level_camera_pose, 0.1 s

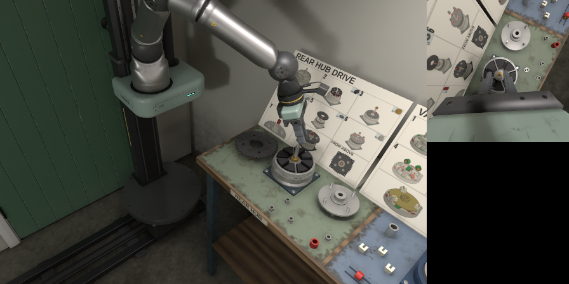R 264 597 725, 36 92 -14, -35 0 -94, 24. Base. Camera 1559, 1 65 76, 100 -1 0
R566649431536592486465500406024 B500500500

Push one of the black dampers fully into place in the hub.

R570649434517598494465500406012
